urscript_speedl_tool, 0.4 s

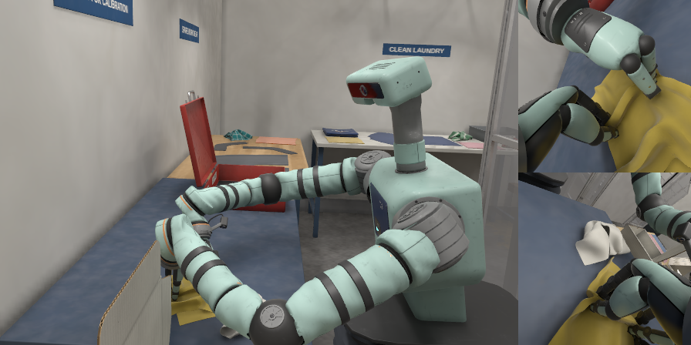R -100 515 1000, 0 100 -1, 34 -1 -94, 0, tips 12 27 105, 18 38 104, 3 41 105. L -174 514 969, 0 100 0, 34 1 -94, 0, tips 12 -29 105, 17 -42 105, 4 -41 105. Base. Camera 528, 1 23 97, 100 -4 0

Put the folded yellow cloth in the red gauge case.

speedl(in_tool([-0.002, 0.001, -0.033, 0.00, 0.00, 0.00]), a=5) # right
rq_move(255) # right
set_thumb([0.000, 0.000, 0.000]) # right
set_index([0.000, 0.000, 0.000]) # right
set_middle([0.000, 0.000, 0.000]) # right
speedl(in_tool([0.000, -0.001, -0.033, 0.00, 0.00, 0.00]), a=5) # left
rq_move(255) # left
set_thumb([0.000, 0.000, 0.000]) # left
set_index([0.000, 0.000, 0.000]) # left
set_middle([0.000, 0.000, 0.000]) # left
set_base([0.000, 0.000, 0.000])
